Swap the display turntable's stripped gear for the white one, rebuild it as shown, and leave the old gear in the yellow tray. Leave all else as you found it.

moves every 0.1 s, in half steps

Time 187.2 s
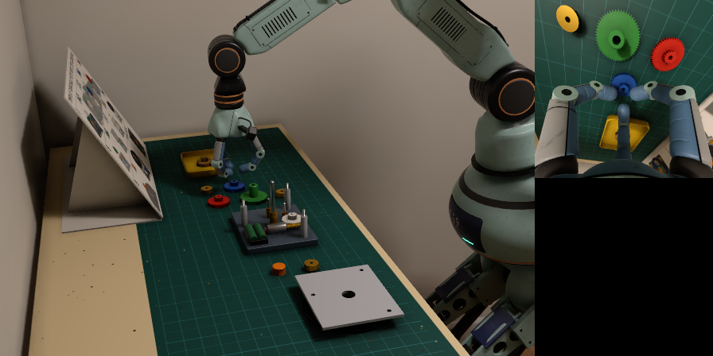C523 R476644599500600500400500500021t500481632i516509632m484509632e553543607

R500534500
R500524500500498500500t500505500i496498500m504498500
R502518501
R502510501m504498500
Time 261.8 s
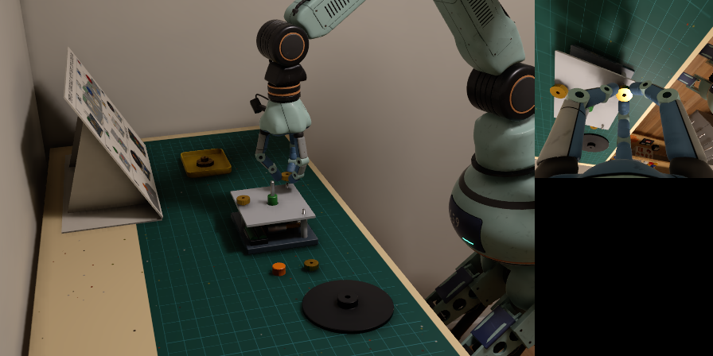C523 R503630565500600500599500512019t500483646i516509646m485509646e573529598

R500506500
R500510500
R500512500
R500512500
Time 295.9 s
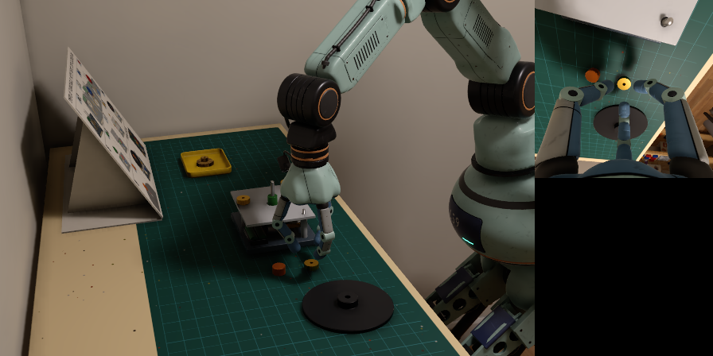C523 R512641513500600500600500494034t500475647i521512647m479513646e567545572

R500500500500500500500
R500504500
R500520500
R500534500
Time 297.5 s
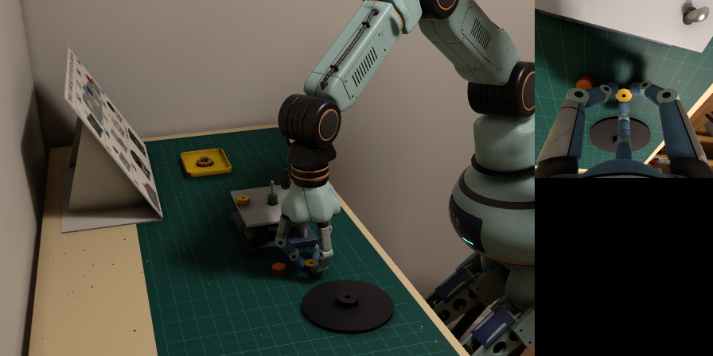C523 R512649514500600500600500494019t500483646i515509646m484509646e565548570

R500468503500490500500m513492493
R499442514500482500500
R496424530500474500500
R494426552500466500500
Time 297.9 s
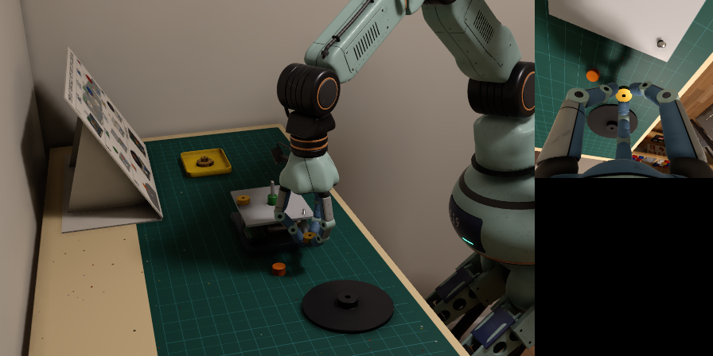C523 R511635518499600500600501510019t500483646i515509646m484509646e568543575

R493434569501464498500
R493454575501466498500
R493478572501472498500
R494504552501482498500
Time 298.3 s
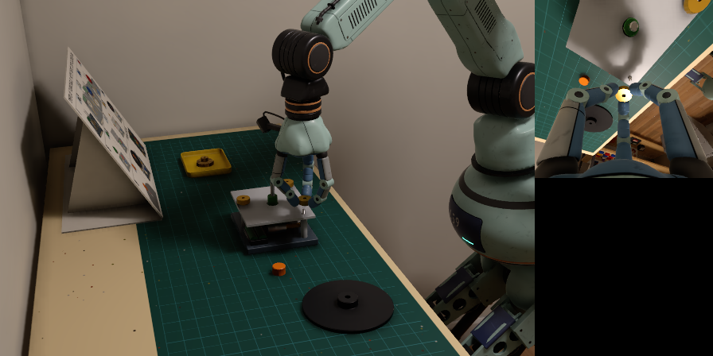C523 R510628534500600500595500532019t500483646i515509646m484509646e572534585

R497518529500488500500
R498516512500494500500
hold
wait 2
R500502500
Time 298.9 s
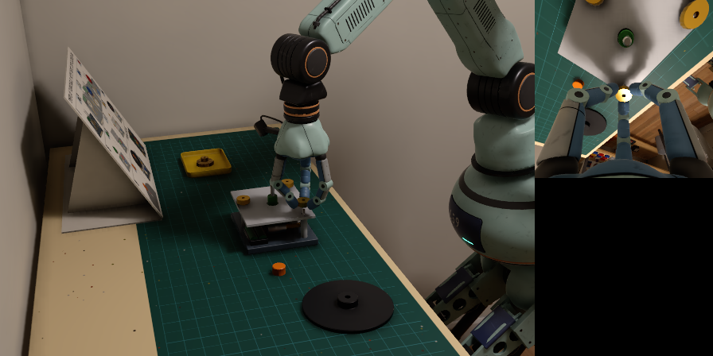C523 R510630536500600500593500536019t500483646i515509646m484509646e572534586

R500506500
R500510500
R500512500
R500510500
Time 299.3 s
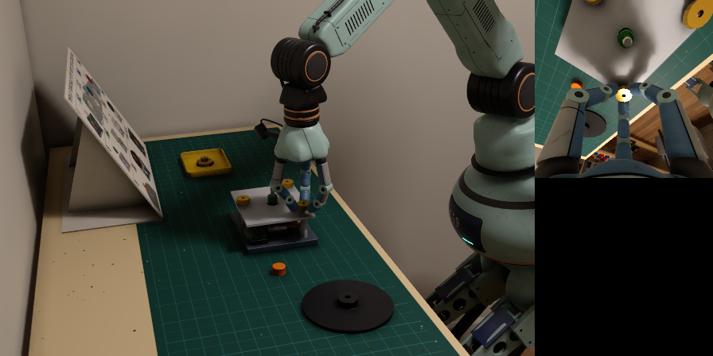C523 R510632536500600500593500536019t500483646i515509646m484509646e571534586

R500508500t500511495i488491493m514493493
R500506500
hold
hold
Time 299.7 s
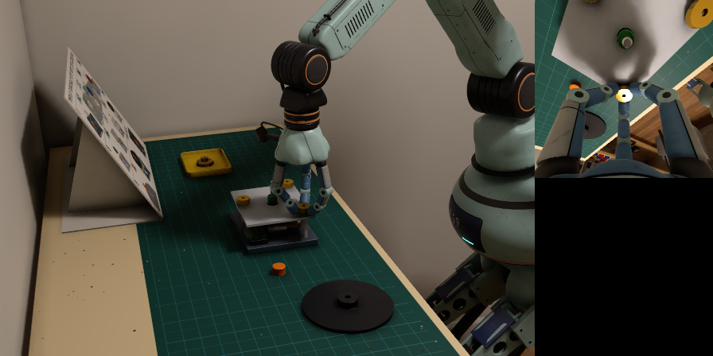C523 R510633536500600500593500536019t500483646i515509646m484509646e571534586

R500502500500548500500
R500502500502598501500
R500500500502614501500i486492493m513491493
R500500500500616500500
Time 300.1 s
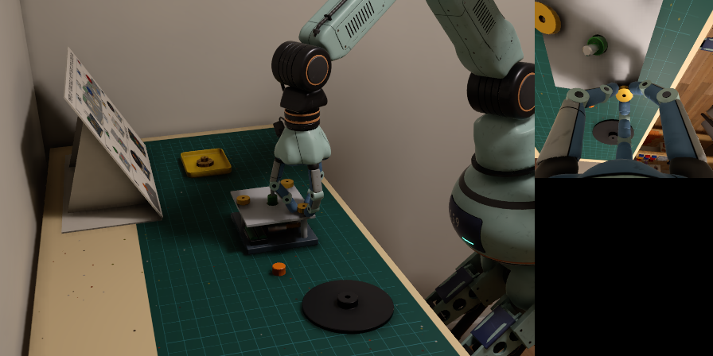C523 R510633536500600500598500480019t500483646i516508646m485510646e571534586

R500502500500618500500
R500502500502616501500
R501502498502618501500i485493492m512490493
R501502498500616500500
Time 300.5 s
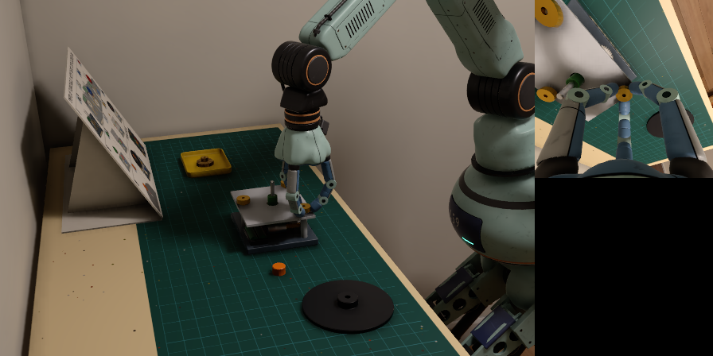C523 R510633536500600500547500412019t500483646i516508646m485509646e571534586

R500500500500618500500
R500500500502618501500
R501502498502614501500
R501502498500614500500
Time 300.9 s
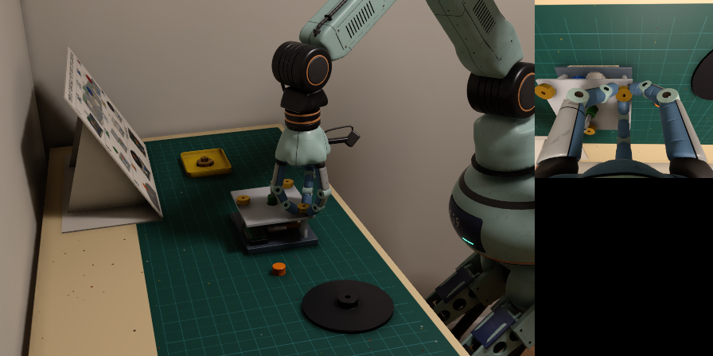C523 R510633536500600501461500408019t500483646i515508646m484508646e571534586

R500500500499616502500
R500500500500616503500i487493494
R500502500502618501500
R498502499500616500500
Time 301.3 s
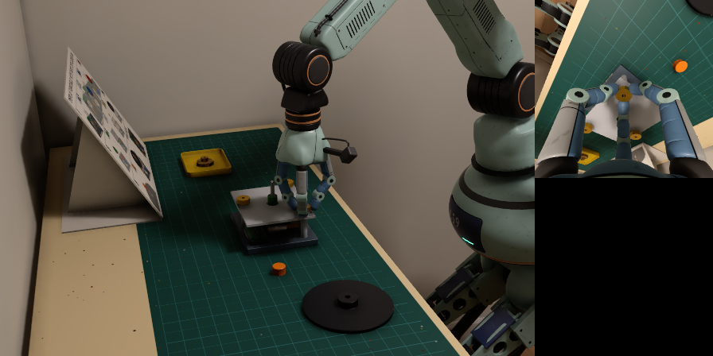C523 R510633536499600500408500460019t500483646i515509646m484508646e571534586

R498500499500616500500
R500500500500616500500
R500502500500618503500
R500502500500618503500
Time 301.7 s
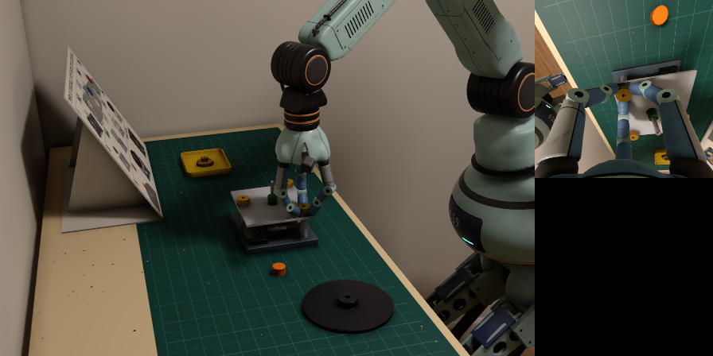C523 R510633536500600500417500555019t500483646i515508646m484508646e571534586

R498500499500616500500
R498502499500616500500
R500502500502618501500
R500502500502616501500t500509496i490494495m510493495
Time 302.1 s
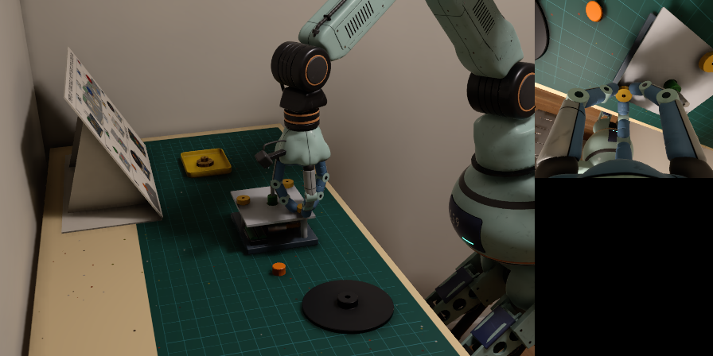C523 R510633536500600500489500599019t500483646i515509646m484509646e571535586

R500502500502616501500t500503499i496498499m503498499
R500502500500606500500t500499500i501501500m499501500
R500502500500568500500t500497500i503502500m497501500
R500502500500526500500t500496500m496501500
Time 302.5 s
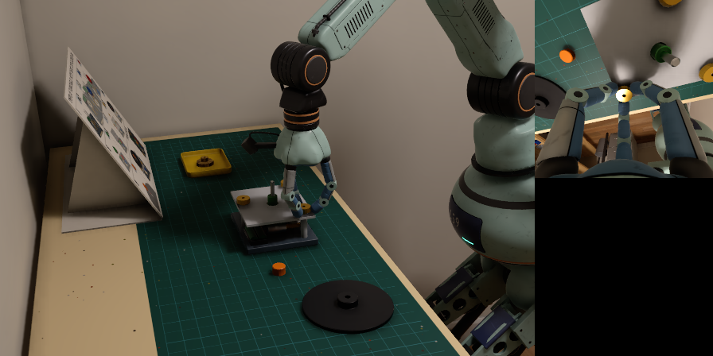C523 R510633536500600500557500582023t500481646i517510647m483510646e571535586

Ri502501500
Ri502501500m499501500
R500498500500492500500t500499500i502501500
R500498500500450500500t500499500m500501500
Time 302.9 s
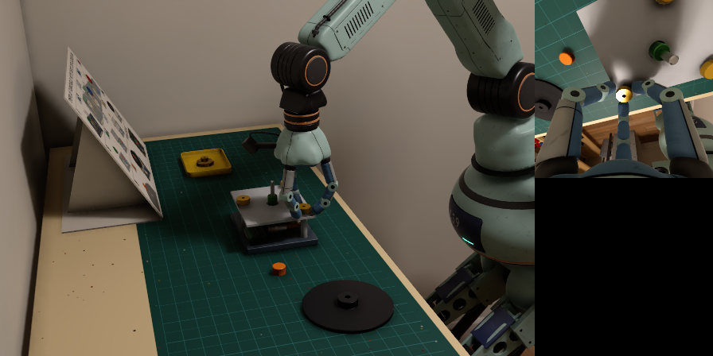C523 R510633536500600500557500582028t500478646i519511647m480511646e571535586

R500498500500406500500t500499500
R500498500500386500500
R500500500498384499500t500499500
R500500500498382499500
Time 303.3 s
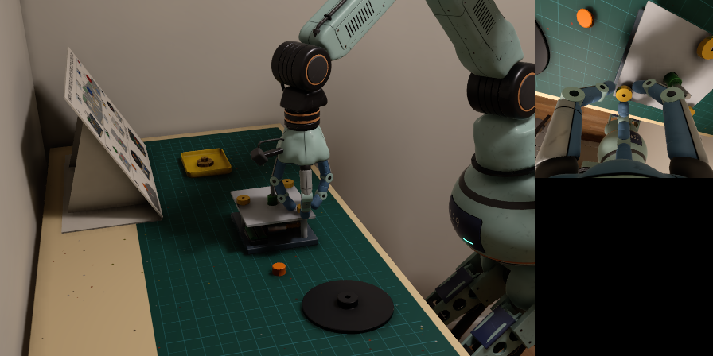C523 R510633536500600500482500598030t500477646i520511647m480511647e571534586

R500500500498382499500
R500500500500384500500
R500500500500382500500
R500500500500384497500
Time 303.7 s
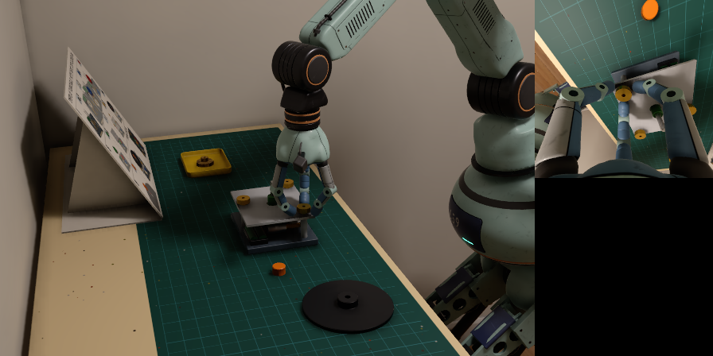C523 R510633536499600500412499548030t500477646i520511647m480511647e571534586

R500500500500382497500
R500500500498382499500
R500500500498382499500
R500500500500380500500
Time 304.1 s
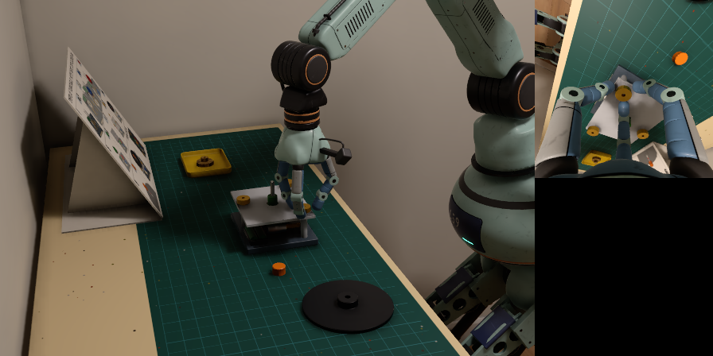C523 R510633536500600500407500463030t500477646i520511647m480511647e571534586

R500500500500380500500
R500500500498382499500
R500500500498382499500
R500500500500384500500
